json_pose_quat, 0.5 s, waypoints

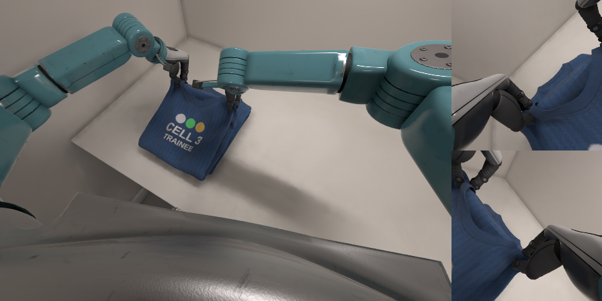R 525 55 147, -3 0 -100, 100 -7 -3, 1, tips 24 28 124, 21 47 125, 5 41 122. L 591 247 147, -3 1 -100, -94 33 3, 2, tips 8 -28 123, 21 -43 123, 3 -48 126. Base. Camera 123 11 586, 45 8 -89, 18 -98 0
{"right": {"position": [0.525, 0.055, 0.147], "rotation": [0.009, -0.732, -0.681, 0.010], "gripper": 0.001, "thumb": [0.024, 0.028, 0.124], "index": [0.021, 0.047, 0.125], "middle": [0.005, 0.041, 0.122]}, "left": {"position": [0.591, 0.247, 0.147], "rotation": [0.009, 0.580, -0.814, -0.010], "gripper": 0.002, "thumb": [0.008, -0.028, 0.123], "index": [0.021, -0.043, 0.123], "middle": [0.003, -0.048, 0.126]}, "base": [0.000, 0.000, 0.000]}

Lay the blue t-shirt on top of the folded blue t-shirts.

{"right": {"position": [0.564, 0.042, 0.101], "rotation": [0.014, -0.732, -0.681, 0.012], "gripper": 0.000, "thumb": [0.019, 0.065, 0.108], "index": [0.018, 0.024, 0.111], "middle": [0.005, 0.035, 0.118]}, "left": {"position": [0.630, 0.233, 0.102], "rotation": [0.010, 0.580, -0.815, -0.013], "gripper": 0.000, "thumb": [0.019, -0.065, 0.108], "index": [0.017, -0.023, 0.111], "middle": [0.006, -0.034, 0.117]}}
